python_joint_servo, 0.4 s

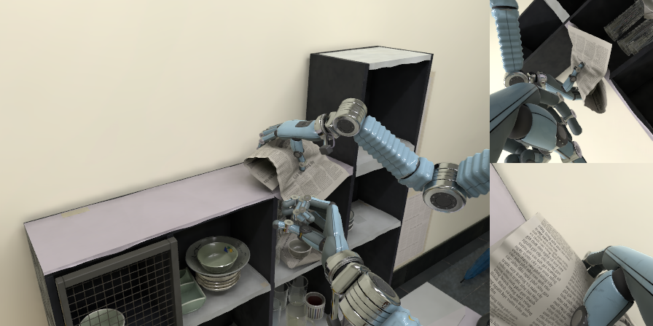R joints 43 16 -10 97 -1 -78 12, 676 -146 647, 16 -22 -96, 99 9 14, 104, tips 17 27 127, 25 152 128, 6 143 128, -11 154 123, -27 146 105. L joints -10 16 1 128 -101 30 38, 484 146 668, 96 26 5, -25 96 -14, 37, tips 16 -63 127, 25 -117 128, 6 -116 127, -9 -63 72, -20 -61 62. Torso joints 428. Camera 122 753 1091, 56 -73 -40, -79 -61 1
right.servo_j([0.746, 0.280, -0.175, 1.686, -0.011, -1.365, 0.203])
right.gripper.move(0.104)
right.move_thumb(0.017, 0.027, 0.127)
right.move_index(0.025, 0.152, 0.128)
right.move_middle(0.006, 0.143, 0.128)
right.move_ring(-0.011, 0.154, 0.123)
right.move_little(-0.027, 0.146, 0.105)
left.servo_j([-0.172, 0.275, 0.022, 2.239, -1.756, 0.518, 0.672])
left.gripper.move(0.037)
left.move_thumb(0.016, -0.063, 0.127)
left.move_index(0.025, -0.117, 0.128)
left.move_middle(0.006, -0.116, 0.127)
left.move_ring(-0.009, -0.063, 0.072)
left.move_little(-0.020, -0.061, 0.062)
torso.move(0.428)

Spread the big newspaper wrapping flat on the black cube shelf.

right.servo_j([0.725, 0.355, -0.151, 1.704, 0.303, -1.230, -0.017])
right.gripper.move(0.089)
right.move_thumb(0.016, 0.033, 0.128)
right.move_index(0.024, 0.148, 0.129)
right.move_middle(0.006, 0.137, 0.128)
right.move_little(-0.027, 0.145, 0.106)
left.servo_j([-0.173, 0.275, 0.021, 2.240, -1.758, 0.518, 0.672])
left.move_thumb(0.016, -0.061, 0.127)
left.move_index(0.025, -0.117, 0.127)
left.move_middle(0.006, -0.117, 0.127)
